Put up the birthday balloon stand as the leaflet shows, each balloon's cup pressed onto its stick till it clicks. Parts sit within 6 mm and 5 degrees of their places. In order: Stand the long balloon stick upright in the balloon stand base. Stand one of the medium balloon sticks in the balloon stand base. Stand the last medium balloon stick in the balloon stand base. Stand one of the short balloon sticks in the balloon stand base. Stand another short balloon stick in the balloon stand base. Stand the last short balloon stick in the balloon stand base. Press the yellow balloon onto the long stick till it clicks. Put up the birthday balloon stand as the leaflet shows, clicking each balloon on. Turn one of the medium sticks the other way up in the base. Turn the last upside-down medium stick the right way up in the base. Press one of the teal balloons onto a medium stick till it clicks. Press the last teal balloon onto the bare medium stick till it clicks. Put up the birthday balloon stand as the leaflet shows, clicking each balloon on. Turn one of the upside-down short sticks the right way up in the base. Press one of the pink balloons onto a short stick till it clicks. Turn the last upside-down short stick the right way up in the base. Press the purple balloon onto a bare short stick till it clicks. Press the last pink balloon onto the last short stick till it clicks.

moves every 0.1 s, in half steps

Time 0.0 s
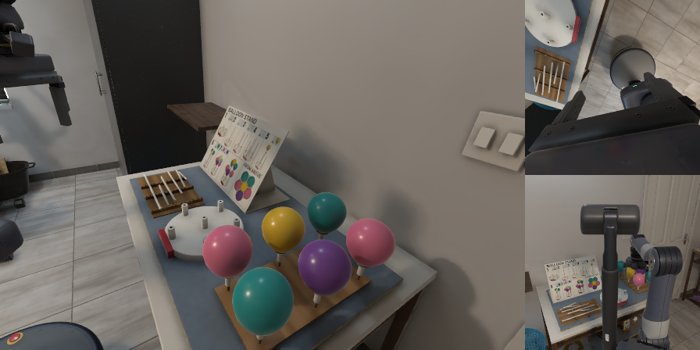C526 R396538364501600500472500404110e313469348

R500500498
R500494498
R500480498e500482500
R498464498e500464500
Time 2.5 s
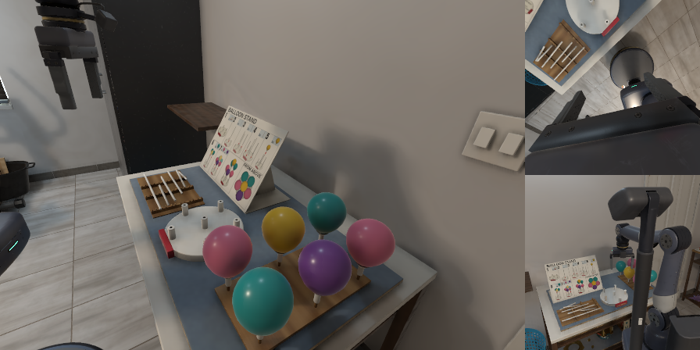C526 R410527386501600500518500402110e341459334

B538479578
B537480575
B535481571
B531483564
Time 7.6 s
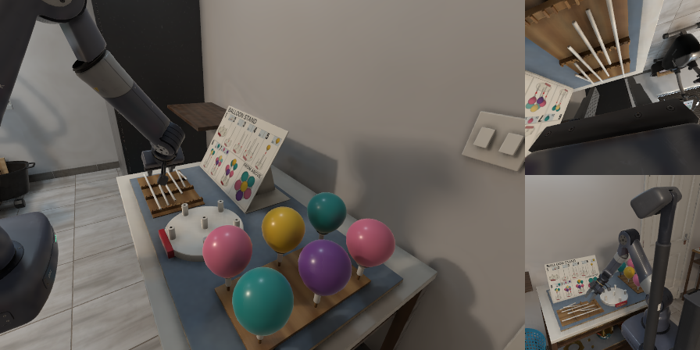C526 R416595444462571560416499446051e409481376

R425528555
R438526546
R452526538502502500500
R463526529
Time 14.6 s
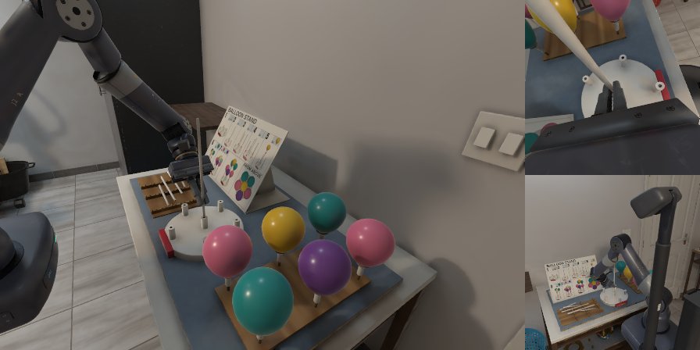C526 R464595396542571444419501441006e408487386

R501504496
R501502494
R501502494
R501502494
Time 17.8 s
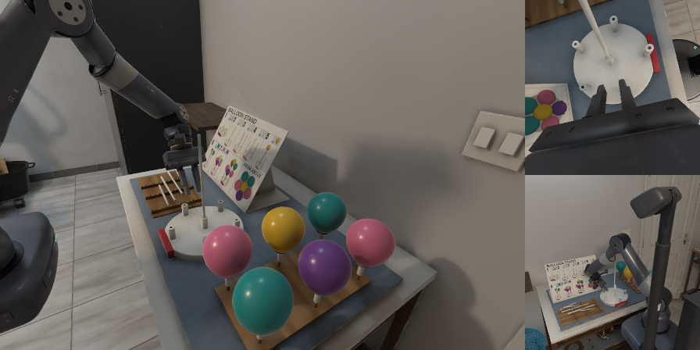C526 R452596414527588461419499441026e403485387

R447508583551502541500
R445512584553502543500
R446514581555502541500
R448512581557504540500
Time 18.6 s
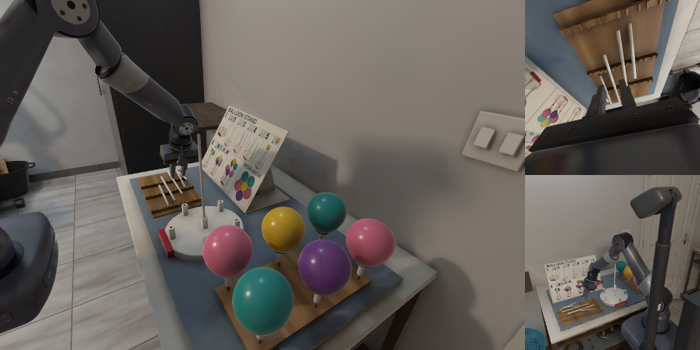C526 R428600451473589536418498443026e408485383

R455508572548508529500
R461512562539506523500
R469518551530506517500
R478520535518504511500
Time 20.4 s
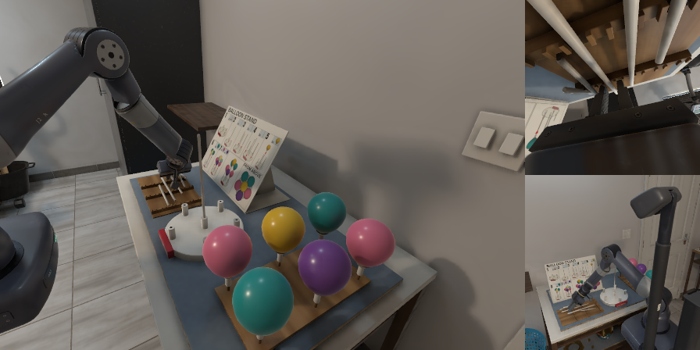C526 R414617475462571560415499447019e411505399

hold
R498500498
R500498498
R500498498500500500481
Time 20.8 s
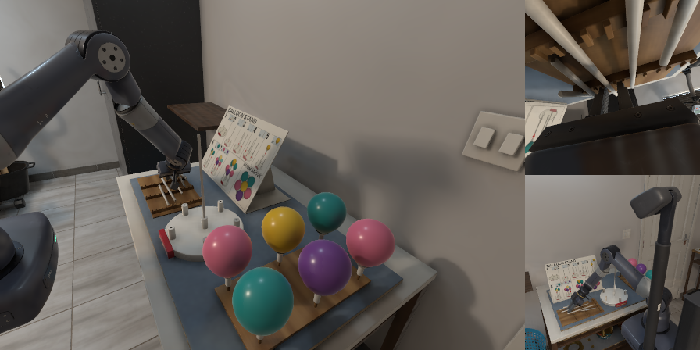C526 R413617476462570560415499447019e411506400

hold
hold
hold
hold
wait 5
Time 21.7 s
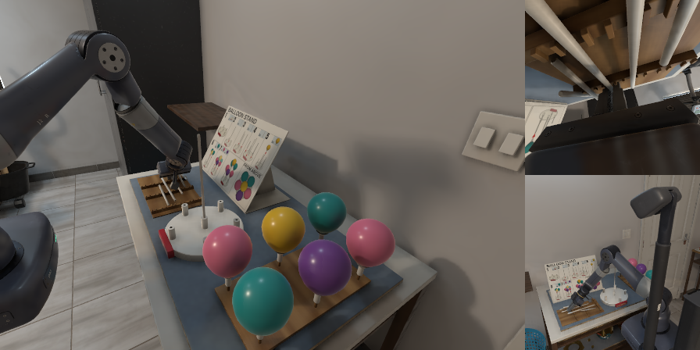C526 R413617476462570560415499447006e411506400

R499482496
R501464496
R508452488496500499500
R517450481491500496500
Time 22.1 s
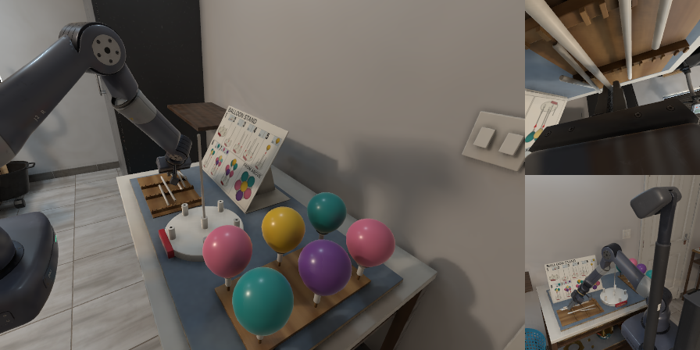C526 R414611475462571559415499447006e410501398

R532454465486500490500
R547462448477498488500
R566466428469498486500
R576470416460498481500
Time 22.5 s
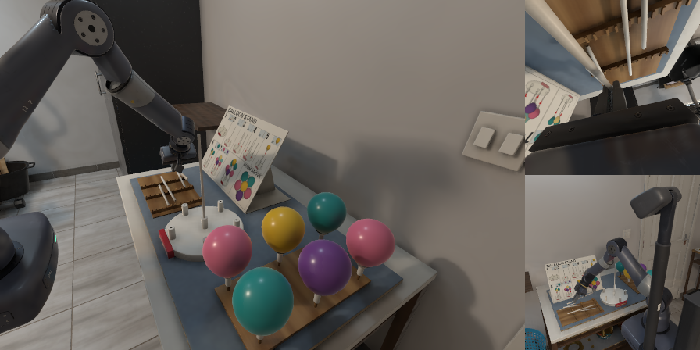C526 R423603465468582547415497447006e409492390

R584472407455498478500
R586476404455500476500
R589476402452500472500
R587474402450502473500
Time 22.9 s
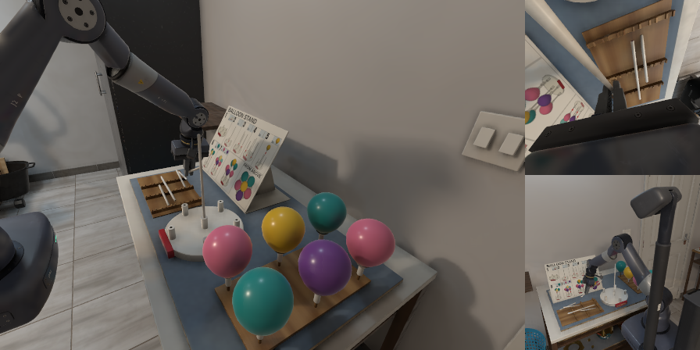C526 R442598445483597517415495448006e410487384

R589474400448502471500
R589472402449502469500
R591470399447504467500
R589472400447504467500
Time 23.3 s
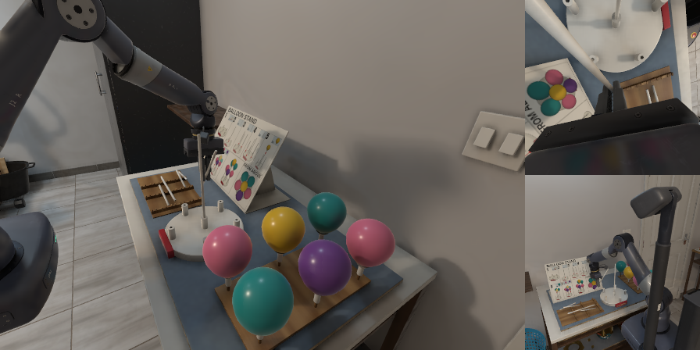C526 R461592424505598480412495452006e412487382

R586476404449504469500
R584478407449504469500
R572484417456504472500
R558492430465504478500
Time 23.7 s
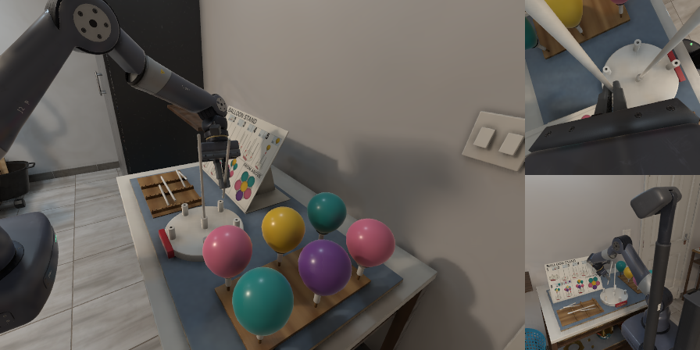C526 R478587406523582448410498457006e417492384

R546504440473502485500
R531514458482500489500
R519518470491500494500
R508518480
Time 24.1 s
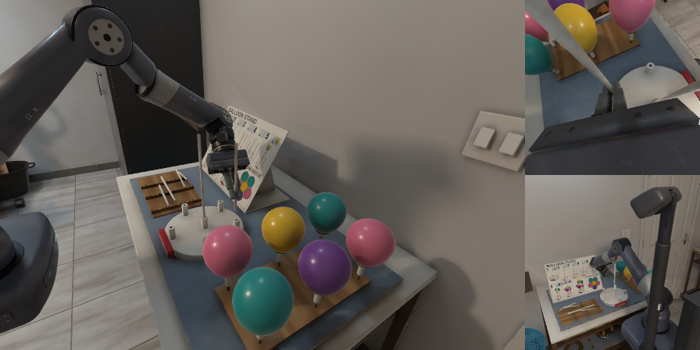C526 R486590396529571436409500458006e421497385

R504510487
hold
hold
R498500498
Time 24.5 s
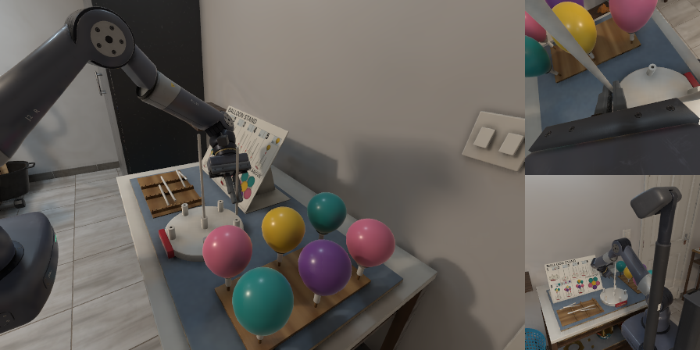C526 R487591395529571436409500458006e422497385

R498500498
hold
hold
R500500498
R498506498
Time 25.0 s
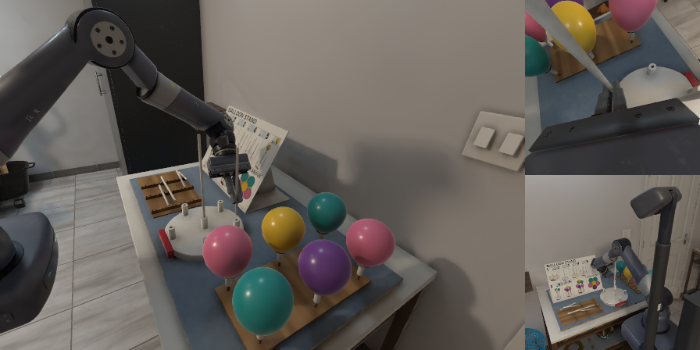C526 R487592395529571436409500458006e422498385

R498510498502500500500
R498510498
R500510498502500500500
R500510498
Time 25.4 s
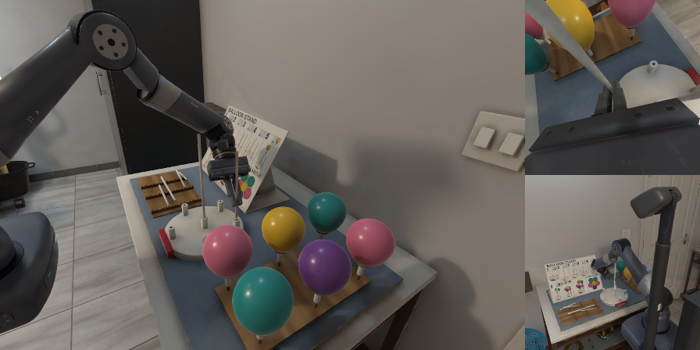C526 R487594395530572437409501458006e422498385

R499508496
R499506494
R499504494
R499502494
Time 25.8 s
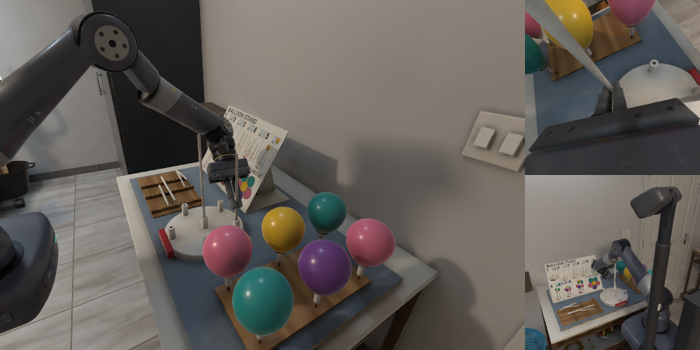C526 R487595394530572437409501458006e423499385

R501502494
R501504494
R499506496
R498506498
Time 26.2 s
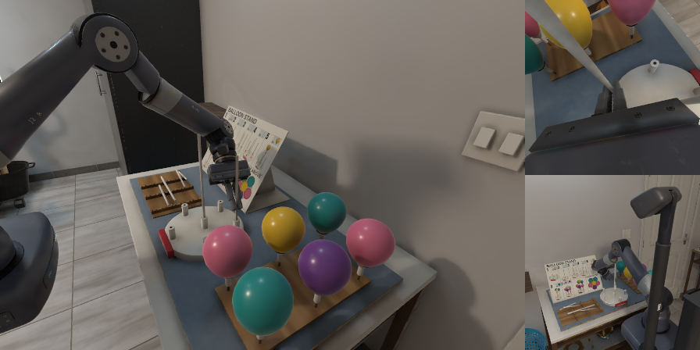C526 R487597394529572437409501458006e423499385

R498508498
R500510498
R500510498
R500510498
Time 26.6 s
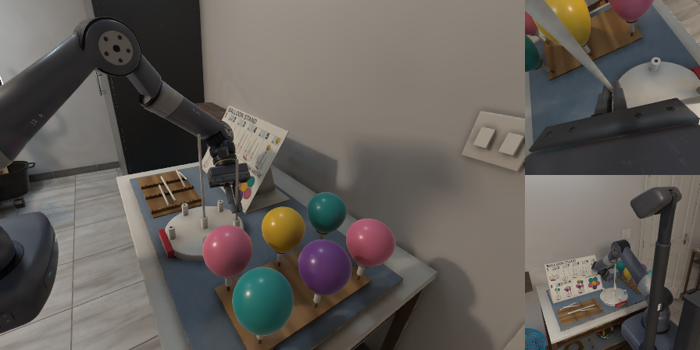C526 R487599394529572437409501458006e424501386

R498510498
R498510498
R500510498
R500510498
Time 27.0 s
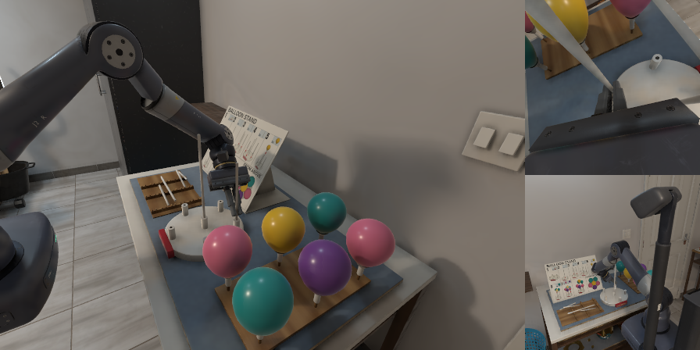C526 R487602394530572437409501458006e424502387

R500508498
R498508498
R498510498
R498510498
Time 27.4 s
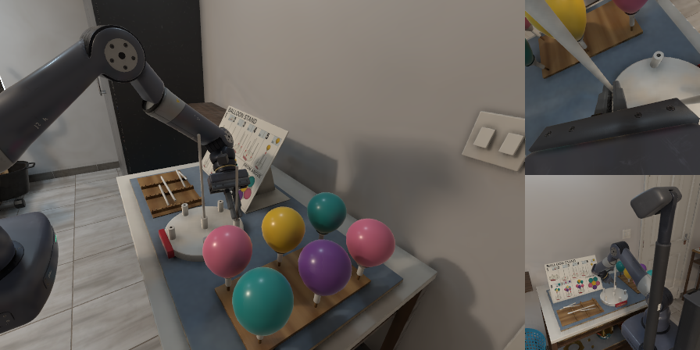C526 R487604394530572437409501458006e425504387

hold
hold
R500500498502500500520
hold
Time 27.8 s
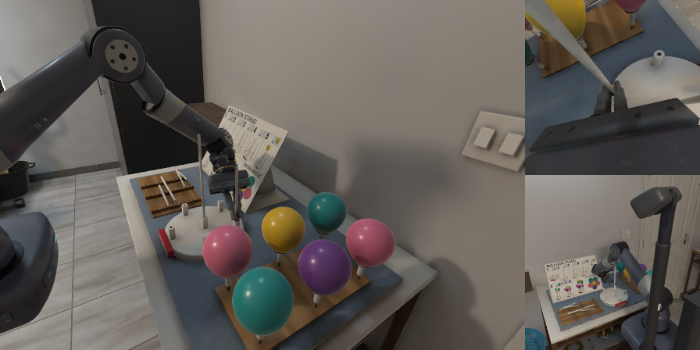C526 R487604394530572437409501458008e425504388

hold
hold
R498496498
R494484509
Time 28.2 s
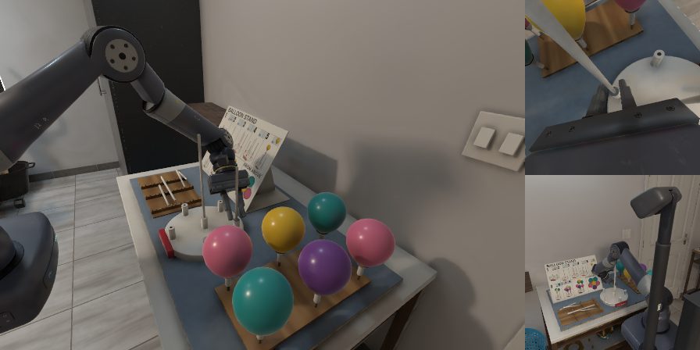C526 R487604394530572437409501458026e425504387

R486470523
R475462537505500503500
R463460550512498508500
R446470561526498517500
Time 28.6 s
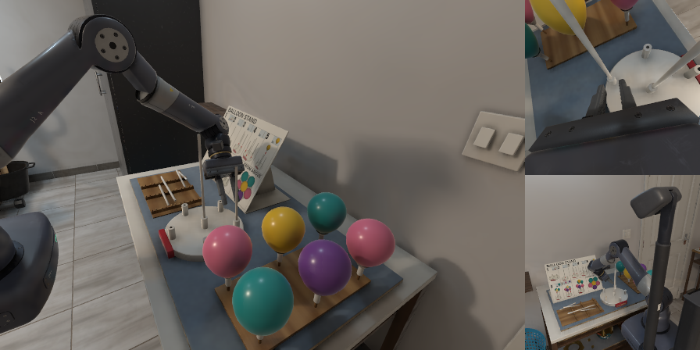C526 R480596404527577442410500457026e420500388

R428484569540496527500
R415498569549494531500
R408506571553494535500
R404510571556494536500
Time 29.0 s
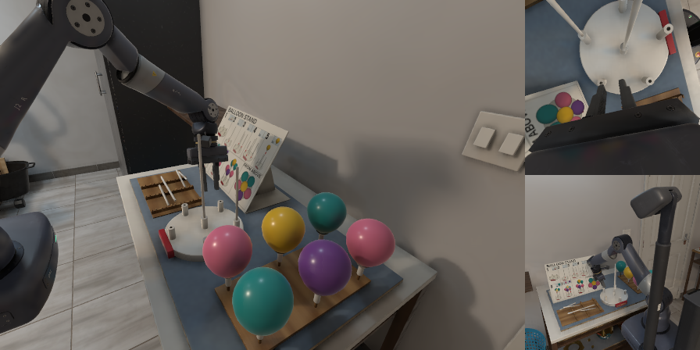C526 R462596420509596474412495452026e414490384

R403510569557496534500
R401510570557496534500
R397508570557496534500
R397508570557498532500
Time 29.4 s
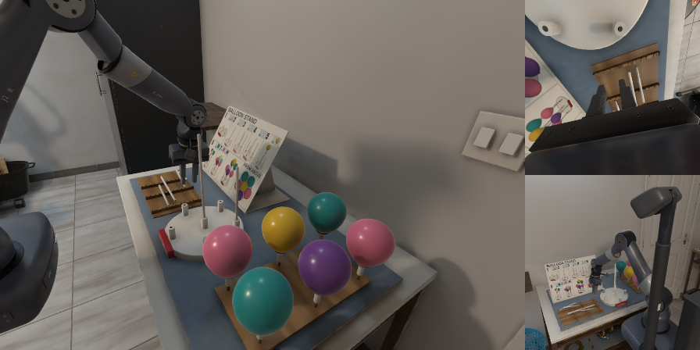C526 R441598435485598515415495447026e410483379

R399506570556500528500
R412506562549502523500
R423508553540502519500
R441514542529502515500
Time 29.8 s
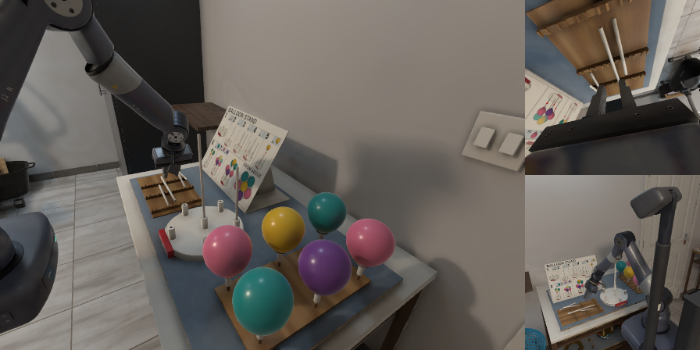C526 R423600448471585545415499447026e408483380

R457518533520502510500
R474520521511500506500
R486520511
R494512503
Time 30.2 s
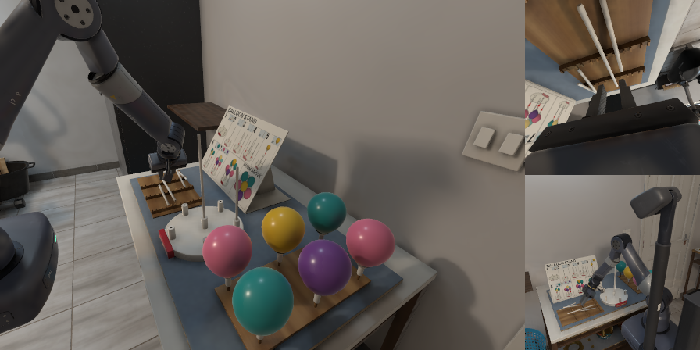C526 R418605453468580550415500447026e408487385

R498502500502500500500
hold
hold
hold
R495512505500500500490
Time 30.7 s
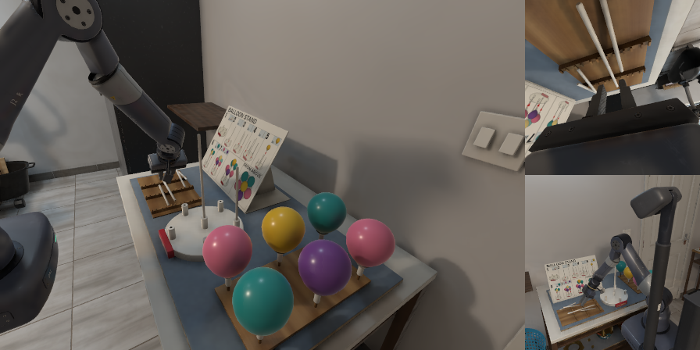C526 R417605453468580551415500447026e408487385

R490524512
R486536521
R484538523502500502500
R484536521
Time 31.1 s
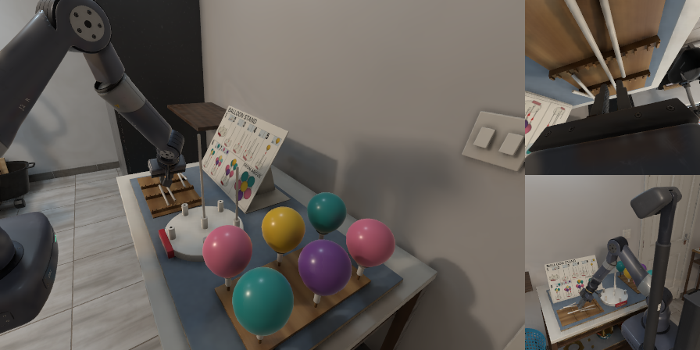C526 R415612457467580551415500447016e409493391

R487530519
R490522514
R491514508
R494506503
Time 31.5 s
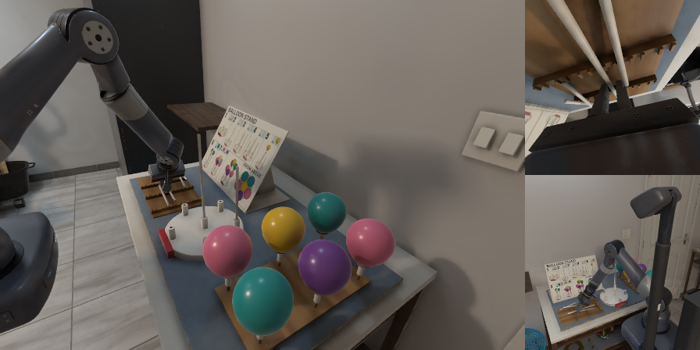C526 R412617461467579551415500447016e409497395

hold
hold
R500498498500502500484
hold
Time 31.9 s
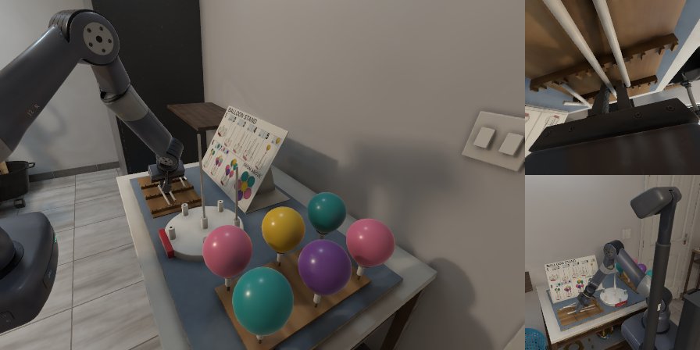C526 R412618461468579551415500447014e409497395

hold
R501498496
hold
hold
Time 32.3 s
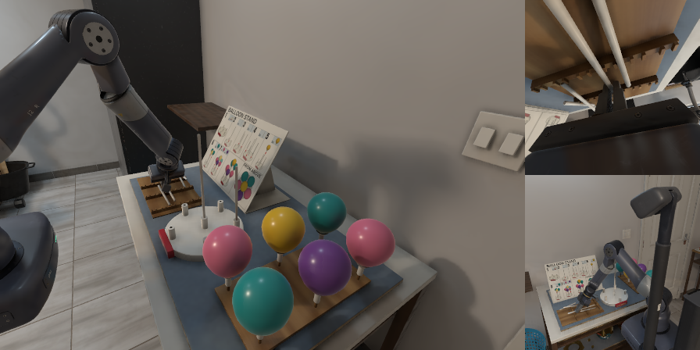C526 R412618461468579552415500447006e409497395

hold
hold
R500480498
R501462496
